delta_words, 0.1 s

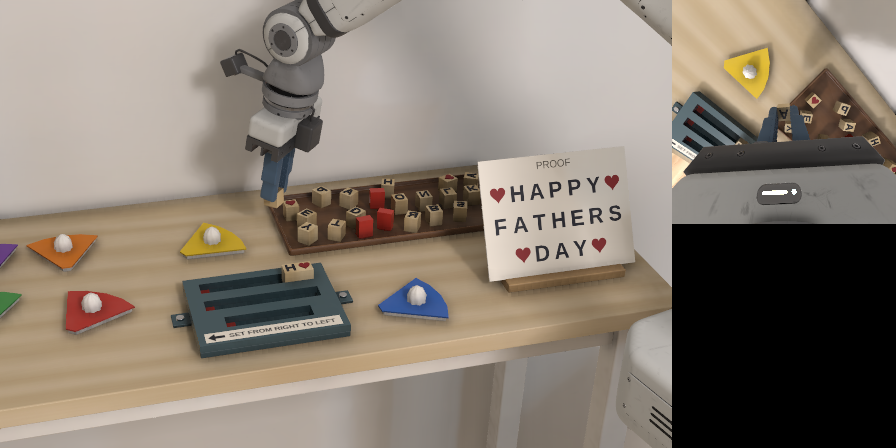R -72 665 1250, -16 98 8, 44 0 90, 17. Base. Camera 743, 1 50 87, 100 -1 0

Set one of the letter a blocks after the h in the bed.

R left 2 near 25 ccw 25 close 17 B500500500
